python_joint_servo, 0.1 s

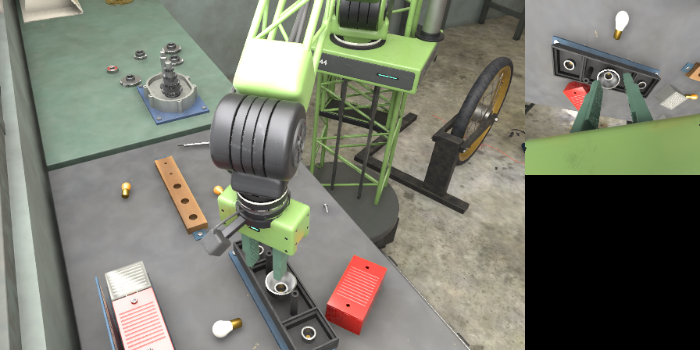R joints -11 53 67 1 63 14, 1027 185 1035, -6 1 -100, -6 -100 -1, 35. Torso joints 706. Base. Camera 1406 381 1566, -68 -36 -64, -47 88 0
arm.servo_j([-0.184, 0.921, 1.177, 0.022, 1.099, 0.238])
arm.gripper.move(0.035)
torso.move(0.706)
base.move(0.000, 0.000, 0.000)

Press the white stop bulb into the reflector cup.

arm.servo_j([-0.147, 1.009, 1.020, 0.073, 1.233, 0.436])
